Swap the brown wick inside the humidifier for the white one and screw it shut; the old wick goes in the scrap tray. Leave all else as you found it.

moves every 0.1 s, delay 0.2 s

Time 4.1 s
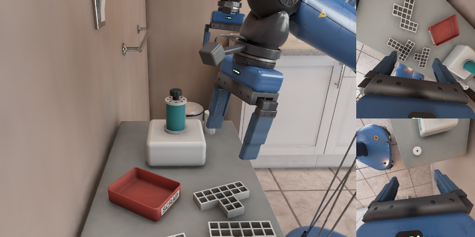C525 R532550475490599490400491503094e613520483 L519559358480598497461495592094e604527377

hold
B503502500
B509506500
B517511500
L497502499 B523516500
B527518500
B528518500
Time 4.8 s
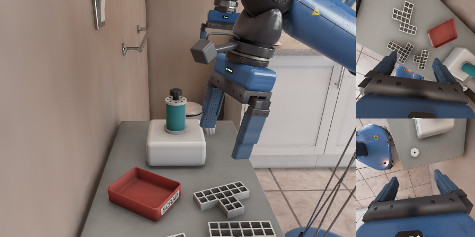C525 R528550473490599490401490503094e609520482 L514558356479598497461495592094e600527376

B525516500
B518512500
B509507500
hold
hold
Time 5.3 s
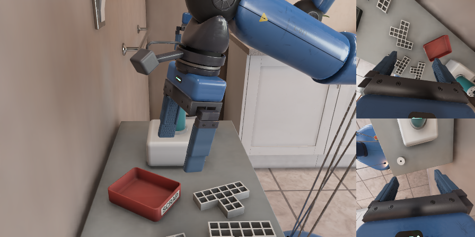C525 R510551468491599491400491503094e593520477 L497560351481598497461495592094e584527370

hold
hold
hold
hold
hold
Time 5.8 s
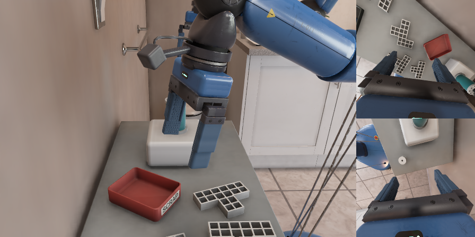C525 R512550468490599490400491503094e593520477 L499559351480598497461495592094e584527370

hold
hold
hold
R499500495500499500462 L504499504499500501482
R495500487501497499500 L509499509499501501500
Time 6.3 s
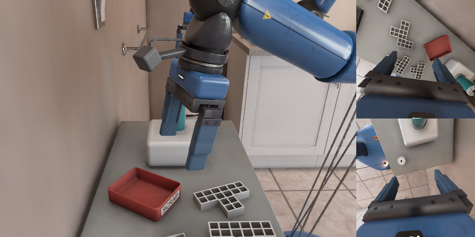C525 R512550468490599490400491503094e592520477 L498559351480598497461495592094e584527370

R492500476502495498500 L517498518498502502500
R489501467503493498500 L524497525496502504500
R488501461503492498500 L529496529496503505500
R488500457503491498500 L531495532496504505500
R487499456503491498500 L530495531496505505500
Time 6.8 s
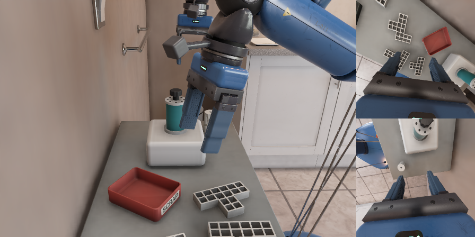C525 R507551454495600494401494492056e585516470 L509557362474596492464498593076e599529374

R486500456503491498500 L526496527497505505500
R486501459503492499500 L518498519499504503500
R488500464502494499500 L510499510500502502500
R491500475501496499500 L504499505500501501500
R495500486501498500500 L502500503
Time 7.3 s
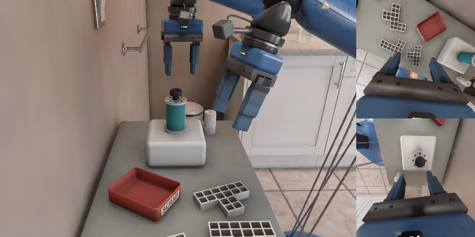C525 R500551433499600499403499477056e576507460 L521555373466594490471500596076e615528373

R498500494500499500500 L501500502
R500500498500499500500
R500499499 L501499501
hold
hold
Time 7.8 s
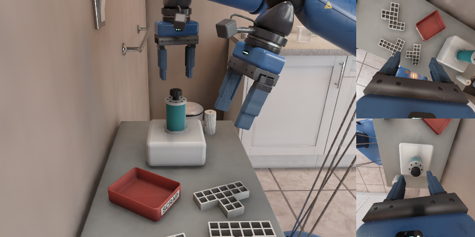C525 R497552427500600500404500474056e571502455 L522555375466593490472500596076e617527373

hold
R500505500
R500512501
R500521501
R500526501
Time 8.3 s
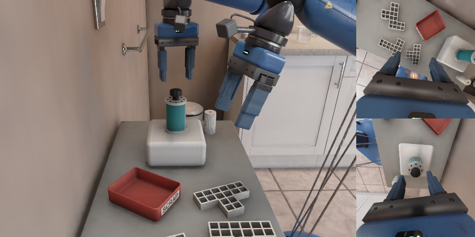C525 R497553427500600500404500474056e571502455 L522555375466593490472500596076e617527373

R500520500
R500511500
R500506500
R501504500
hold
